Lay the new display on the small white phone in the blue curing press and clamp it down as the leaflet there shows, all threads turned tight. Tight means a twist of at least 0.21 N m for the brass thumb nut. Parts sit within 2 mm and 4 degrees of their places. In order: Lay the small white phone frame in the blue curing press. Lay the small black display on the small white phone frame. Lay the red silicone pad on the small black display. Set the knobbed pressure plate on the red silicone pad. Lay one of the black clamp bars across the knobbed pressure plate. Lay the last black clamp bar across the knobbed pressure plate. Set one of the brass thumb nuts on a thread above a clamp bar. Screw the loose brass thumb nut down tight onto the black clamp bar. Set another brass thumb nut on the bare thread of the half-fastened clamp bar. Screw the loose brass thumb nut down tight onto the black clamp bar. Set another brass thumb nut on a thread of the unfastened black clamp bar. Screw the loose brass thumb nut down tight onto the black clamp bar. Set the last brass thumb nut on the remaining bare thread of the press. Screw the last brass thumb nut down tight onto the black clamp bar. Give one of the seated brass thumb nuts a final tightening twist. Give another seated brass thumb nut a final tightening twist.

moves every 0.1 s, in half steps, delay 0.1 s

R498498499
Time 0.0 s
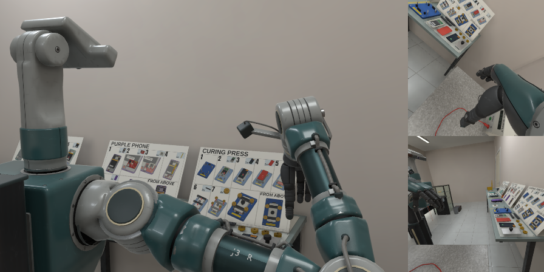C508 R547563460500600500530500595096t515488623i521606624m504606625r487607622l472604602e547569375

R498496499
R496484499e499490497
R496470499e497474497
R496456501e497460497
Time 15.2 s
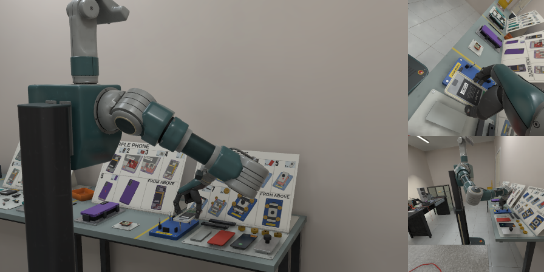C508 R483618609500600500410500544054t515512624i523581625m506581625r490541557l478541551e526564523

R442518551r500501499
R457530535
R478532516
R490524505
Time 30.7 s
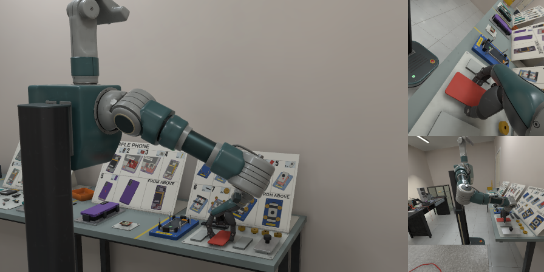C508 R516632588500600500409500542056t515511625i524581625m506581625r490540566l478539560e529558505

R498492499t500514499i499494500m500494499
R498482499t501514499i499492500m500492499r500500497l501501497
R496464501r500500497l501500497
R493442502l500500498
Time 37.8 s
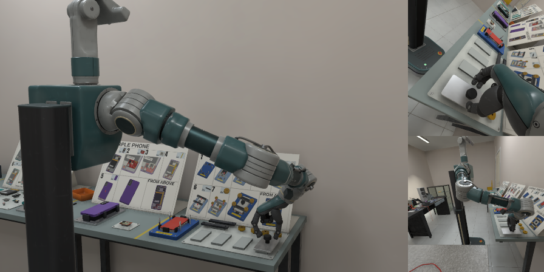C508 R553625575500600500410500543039t515519625i524573626m506573626r490540566l478539560e531552505

Rt500502500i500499500m500499500r500501500l501500500
R498498499t500502500
Rr500500501
Rm500501500
Rt500506500i500494500m500494500
Rm500494500
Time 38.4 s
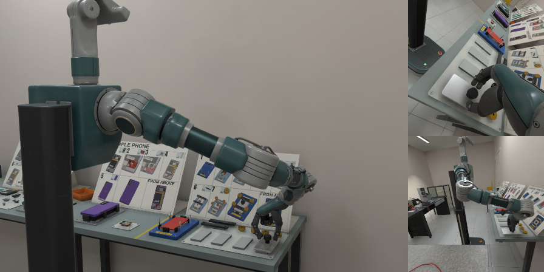C508 R553626575500600500410500543036t515521625i524572626m507572626r490540566l479539560e531553505

Rt500506500i500494500m500494500
Rt500505500i500494500m500494500
Rt500505500i500494500m500494500
Rt500500499i500496500m500494500
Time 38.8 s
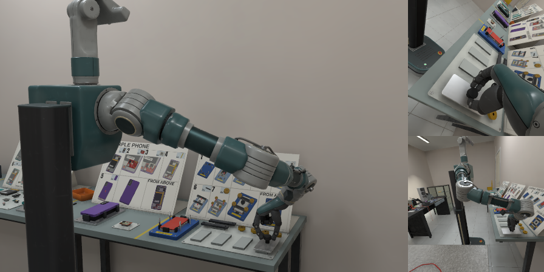C508 R553626575500600500410500543021t515528625i524564626m507563626r490540566l479539560e531553505

Rt500499499i499499499
Rt500509498i499495498m500497498r500500499l500500499
Rt501518496i499493498m499496497r500500497l500500498
Rt501517496l501500497
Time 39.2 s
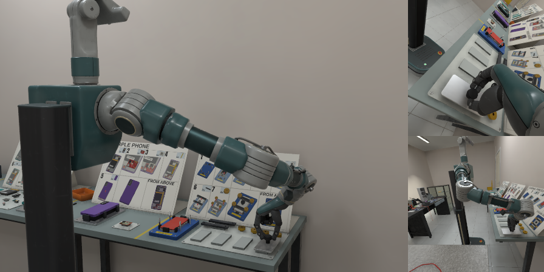C508 R553626575500600500410500543019t515528624i524562625m507560625r490540566l479539559e531553505

R496492499t501514496m500495498r500500497
R496480499i498492498r500500497l501500497
R496460501r500500497
R493436502t501512497i498491497r500500497l500500498
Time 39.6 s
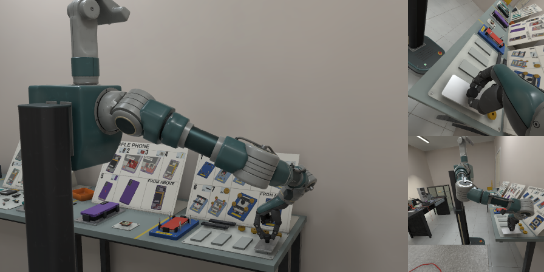C508 R553624575500600500409500542017t515530624i524564626m506561625r490540562l480539556e532551504

R475430511t502513497r500500497l500500498
R443444528t502515496i498490497m499494497l500500498e506478489
R412468545t502518495i498490497m499493497r500501497l500501498e501492496
R396486555e500504506
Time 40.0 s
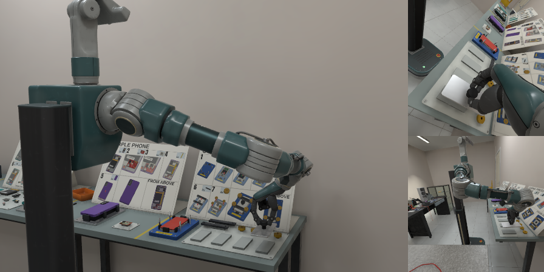C508 R546612578501600500409501542017t515530624i524563626m506560625r490540559l479539553e533547501

R392496555i498489496l500501499
R392498555r500501499l500501499
R392498555
R392498555
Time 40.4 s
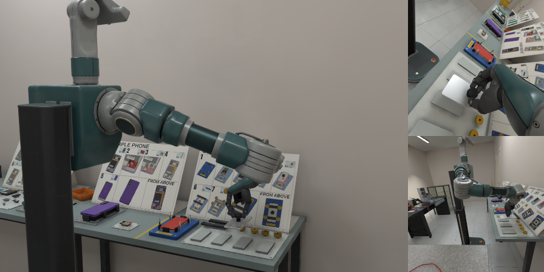C508 R525611590501600500409501542017t515530624i524563626m506560625r490541557l478540552e532551505

R390498555i498489497r499501499l500501499
R389498557
R391498557e489530553
R392498555e487528559
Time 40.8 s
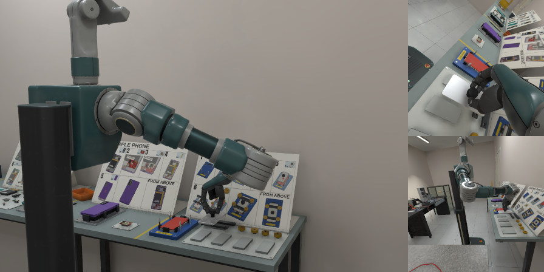C508 R503612601501600499409501543017t515530624i524563626m506560625r490542556l478542551e530558515

R392498554e484530562
R392498555e479534567
R404510549
R425528537
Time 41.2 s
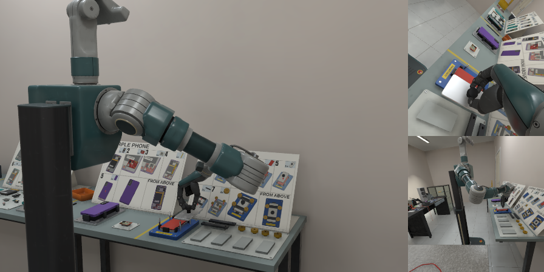C508 R482612612501600499409501543017t515530624i524563626m506560625r490542556l478542551e526564529

R453540521
R479536508
R494522500502500501500
hold
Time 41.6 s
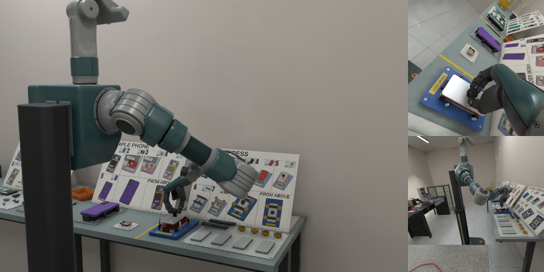C508 R474619616501600499410501543017t515530624i524563626m506560625r490542556l478542551e522568532

R498502499
hold
hold
R496500501498500499500
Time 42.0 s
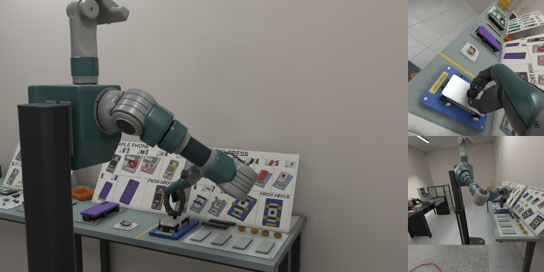C508 R474620616500600500410500543017t515530624i524563626m506560625r490542556l478542551e522569532

R495502503
R496506505496500501500
R497510503496500501500
R497512501t501518494i498488496m500494498r500501500
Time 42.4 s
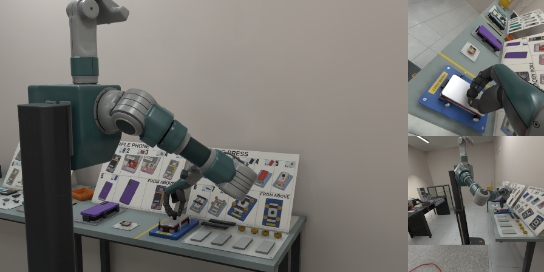C508 R474621617500600497410501543017t515530624i524563626m506560625r490542556l478542551e522569534

R496510501
hold
hold
R496500499
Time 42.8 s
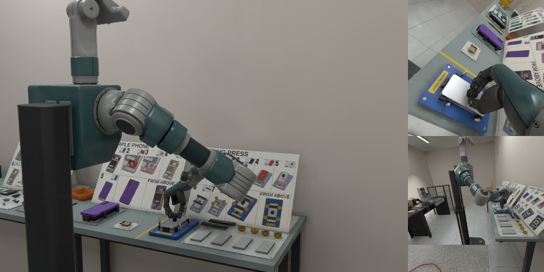C508 R474623617500600497410501543017t515530624i524563626m506560625r490543556l478542551e521570534

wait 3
Rt501509498i499494499m500498499
Rt501500500i500499500m500499500
Rt500499500i500501500m500501500
Rt500499500i500502500m500502500
Rt500499500i500503500m500503500
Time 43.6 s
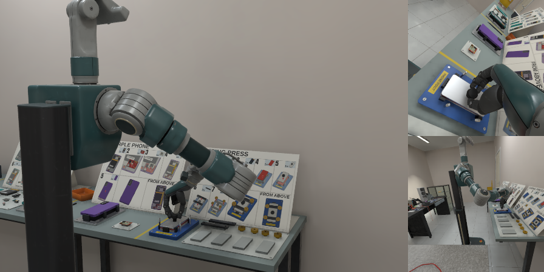C508 R473623617500600497409501543021t515527625i524564626m506561625r490543556l478542551e521570534

Rt500498500i500503500m500503500
Rt500495499i500505499m500507500r500500503l500499503
Rt500496499r500499504
Rt500499500i500502500m501505500r500498507l501498506
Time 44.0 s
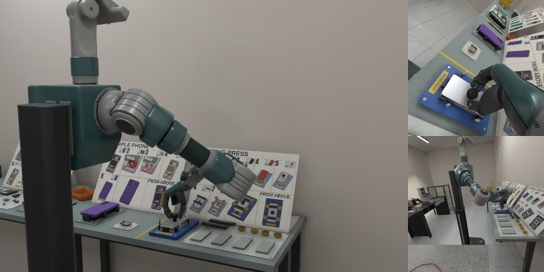C508 R473623617500600497409501542030t515523624i524569625m506567625r490542558l478541553e521570534

Rl501499504
R498494499500502500500r500501503l500500503
R498484499500504500500r500500502l500500502
R506474500501512498500t500501500r500500502
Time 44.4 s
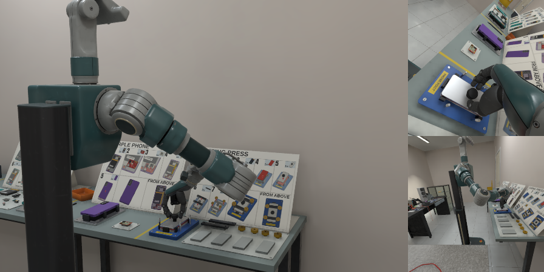C508 R474622617500600497410501544031t515524625i524569626m507569625r490542564l478540557e521569534

R516464501501524498500r500499502l501499502
R535468501501540498500
R556480503500556500500r500499501
R570492504500566500500
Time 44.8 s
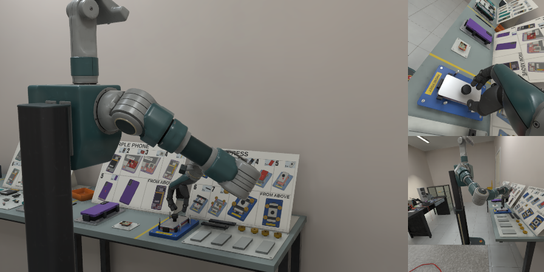C508 R481616618500600497424502565030t515524625i524569626m507569625r490540566l479539559e524566528

R577496504503568499500
R577498504503568499500
R578500504501568498500
R578500506501570498500
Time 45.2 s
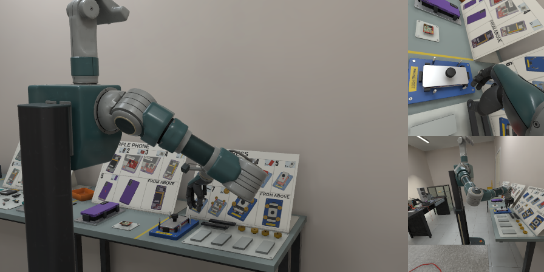C508 R497616619499600498463501593030t515524625i524569626m507569625r490540566l479539559e526565518

R576500506501570498500
R577498504503570497500
R578498504501568496500
R572504504501566498500e492512498
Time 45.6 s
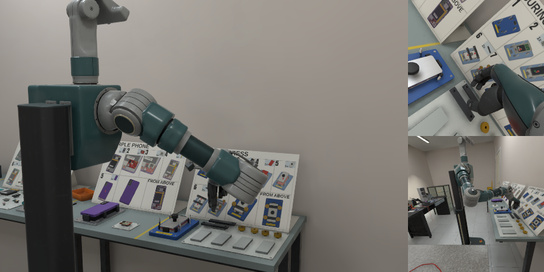C508 R513616620499600500511500599030t515524625i524569626m507569625r490540566l479539559e525566514

R559512504501564498500e489518507
R544526501501548498500
R527544500501526498500
R515550500
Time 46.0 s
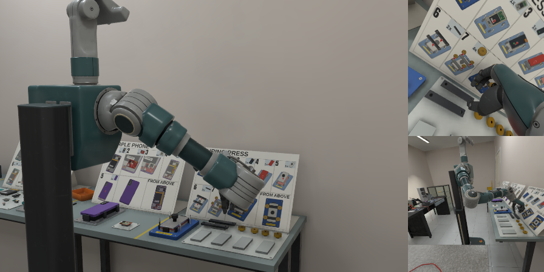C508 R524620621499600501543500590030t515524625i524569626m507569625r490540566l479539559e523570515

R502542501
R498524499
R496510499
hold
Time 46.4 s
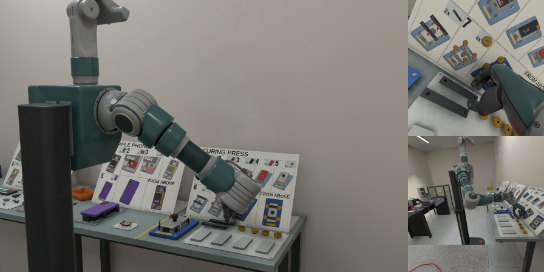C508 R525627621500600500543500590030t515524625i524569626m507569625r490540566l479539559e521572516

hold
hold
R501506498t500502500i500498500
R503514497498500499500t501507498i499496499m500497499r500500499l500500499
R501520496t500503500i500497500m500498500r500501500l500501500
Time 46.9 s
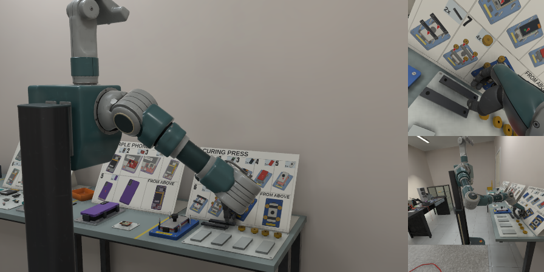C508 R525628620500600500543500590027t515527624i524567625m507569625r490540566l479539559e521572516

R499520497t500504499i500497499r500501500
R496514499t500508498i499495499m500497499r500500498l500501498
Rt500498500i500501500m500499500r500499500l500500501
R498500499t500496501l500499501
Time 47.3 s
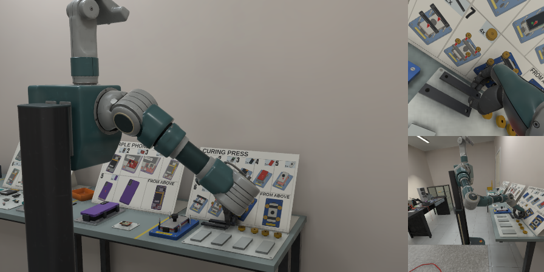C508 R525631620500600500543500590018t515532623i523564625m506565624r490540565l478540558e520573516

Rt500494502m500501501l500500501
Rt500498501l501500500
hold
Rm500501501
Rm500502501
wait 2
Rt500506500i500496500m500495500
hold
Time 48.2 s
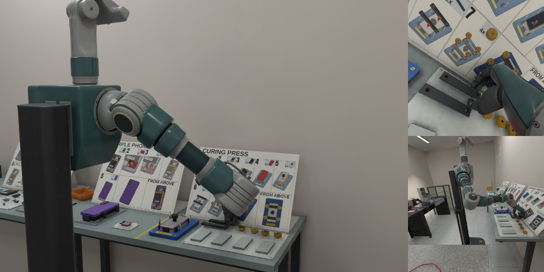C508 R525631620500600500543500590023t515528625i524566625m507565626r490540566l479539559e520573516

Rt500506500i500495500m500494500
R498498499t500501500i500495500
Ri500495500m500499499
Rt500507498i499498499m500496498
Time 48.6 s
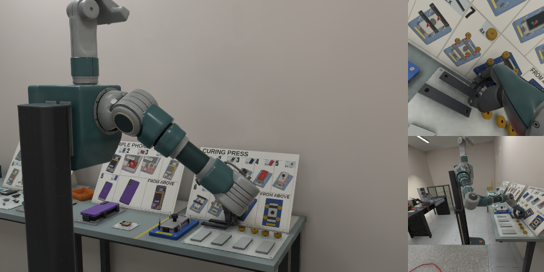C508 R526631620500600500543500590016t515530625i524561626m507561626r490540566l479539559e521573516

Rt501518494i499495498m499492497r500501498l500500498
Rt503527490i498491496m499488495r500500497
R498494499t503527489i498489496m499487494r500500497l501500497
R496484499t503526490i498488496r500500497
